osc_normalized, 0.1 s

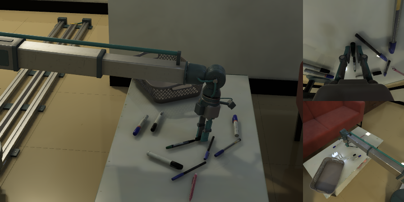R 1016 -64 17, -13 -8 -99, 52 -85 0, 17. Base. Camera 966 -1604 971, -8 88 -47, 100 9 1

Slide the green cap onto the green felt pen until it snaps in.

[0.000, 0.000, 0.000, 0.000, 0.000, 0.000, 0.64, 0.000, 0.000, 0.000]
